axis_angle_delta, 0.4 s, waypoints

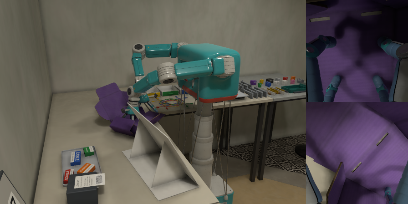R 390 -90 864, -5 15 -99, 80 60 5, 126, tips 0 -103 102, 103 0 102, 0 102 102, -103 0 102. L 509 29 842, 15 11 -98, 98 -17 13, 85, tips 0 50 124, 49 0 123, 0 -49 123, -49 0 123. Base. Camera 837 1508 1538, -28 -90 -34, -95 31 -1

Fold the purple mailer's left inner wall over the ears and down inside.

right position: 0.4 0.0 0.1; rotation: -0.01 0.03 1.00 2.0; thumb: 0.0 0.0 0.0; index: 0.0 0.0 0.0; middle: 0.0 0.0 0.0; ring: 0.0 0.0 -0.1
left position: 0.0 0.0 -0.3; rotation: 0.34 -0.82 -0.45 0.2; gripper: 8.7; index: 0.0 0.0 0.1; middle: 0.0 -0.1 0.0; ring: -0.1 0.0 0.1
base: 0.0 0.0 0.0
